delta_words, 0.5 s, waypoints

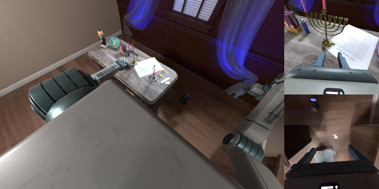R 632 527 259, 0 100 0, 73 0 -68, 110. L -108 687 753, 37 61 70, 87 3 -49, 41. Camera 1612, 0 86 51, 100 0 0

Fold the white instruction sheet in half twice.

R right 0 tipaway 0 L left 16 up 4 away 8 tipaway 5 ccw 3 tipright 4
